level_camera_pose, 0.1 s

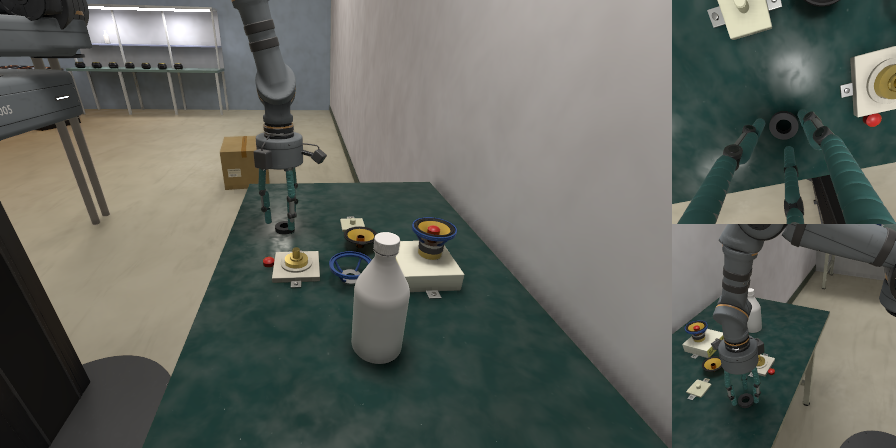R -119 371 722, 0 100 0, 55 0 -84, 60. Base. Camera 404, 1 47 88, 100 -2 0
R470593430500600500555500416060 B500500500

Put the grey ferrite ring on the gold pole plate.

R470596430500600500555500416060
